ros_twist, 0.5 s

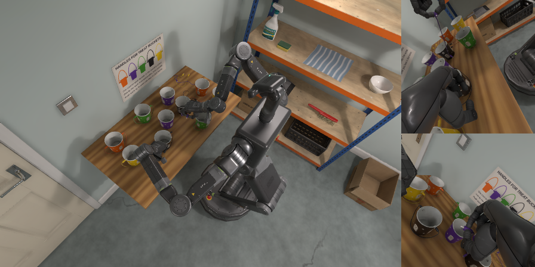R 385 123 1073, 29 10 -95, 89 33 31, 0, tips 18 36 106, 19 54 108, 6 45 62, -10 43 56, -22 42 51. L 369 360 963, -5 -1 -100, -17 99 0, 12, tips 17 -28 106, 17 -66 108, 7 -43 74, -10 -40 66, -21 -39 60. Base. Camera -79 730 2143, 26 -45 -85, -80 -60 7

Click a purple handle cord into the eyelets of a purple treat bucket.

right_twist: {linear: {x: 0.000, y: 0.000, z: 0.000}, angular: {x: 0.00, y: 0.00, z: 0.00}}
right_gripper: {position: 0.000}
right_thumb: {thumb_x: 0.000, thumb_y: 0.000, thumb_z: 0.000}
right_index: {index_x: 0.000, index_y: 0.000, index_z: 0.000}
right_middle: {middle_x: 0.000, middle_y: 0.000, middle_z: 0.000}
right_ring: {ring_x: 0.000, ring_y: 0.000, ring_z: 0.000}
right_little: {little_x: 0.000, little_y: 0.000, little_z: 0.000}
left_twist: {linear: {x: 0.000, y: 0.000, z: 0.000}, angular: {x: 0.00, y: 0.00, z: 0.00}}
left_gripper: {position: 0.011}
left_thumb: {thumb_x: 0.000, thumb_y: 0.000, thumb_z: 0.000}
left_index: {index_x: 0.000, index_y: 0.000, index_z: 0.000}
left_middle: {middle_x: 0.000, middle_y: 0.000, middle_z: 0.000}
left_ring: {ring_x: 0.000, ring_y: 0.000, ring_z: 0.000}
left_little: {little_x: 0.000, little_y: 0.000, little_z: 0.000}
cmd_vel: {linear: {x: 0.000, y: 0.000}, angular: {z: 0.000}}
